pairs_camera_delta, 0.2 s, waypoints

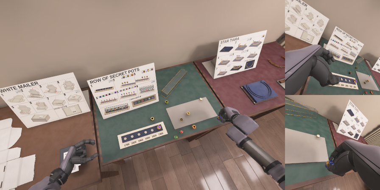R 505 143 835, -1 49 87, 30 -83 47, 11, tips 15 34 124, 22 62 125, 5 60 125, -12 43 56, -28 41 51. L -226 247 597, 83 -9 54, 47 62 -62, 48, tips 15 -16 124, 23 -78 126, 5 -78 125, -11 -40 66, -27 -38 59. Base. Head -17 60. Camera 877, 0 -50 -87

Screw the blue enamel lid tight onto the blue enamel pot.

R: position x=-10 y=-4 z=-5 rotation rx=-0.5 ry=-2.4 rz=-4.1 grip=-11 thumb thumb_x=+2 thumb_y=+16 thumb_z=-5 index index_x=-1 index_y=-9 index_z=-3 middle middle_x=+0 middle_y=-6 middle_z=-3 ring ring_x=+0 ring_y=+0 ring_z=+0 little little_x=+0 little_y=+0 little_z=+0 | L: position x=+0 y=+0 z=+0 grip=+1 thumb thumb_x=+0 thumb_y=+0 thumb_z=+0 index index_x=+0 index_y=+0 index_z=+0 middle middle_x=+0 middle_y=+0 middle_z=+0 ring ring_x=+0 ring_y=+0 ring_z=+0 little little_x=+0 little_y=+0 little_z=+0
